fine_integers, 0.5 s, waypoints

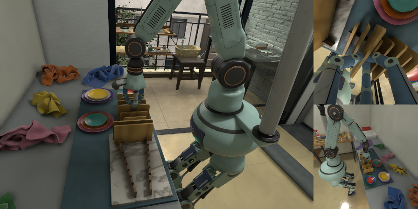R 334 -59 103, 0 0 -100, -2 -100 0, 2, tips 0 -12 146, 6 4 144, -5 4 145. Base. Camera 439 627 548, -24 -81 -53, -97 23 9
33404,-5889,10255,31405,-276,-69,158,0,-1248,14576,648,432,14437,-458,404,14535,0,0,0

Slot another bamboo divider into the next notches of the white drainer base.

33704,-3366,19909,30504,-120,-40,153,0,233,13724,-961,-580,13321,1046,-689,13373,-22,-13,-2
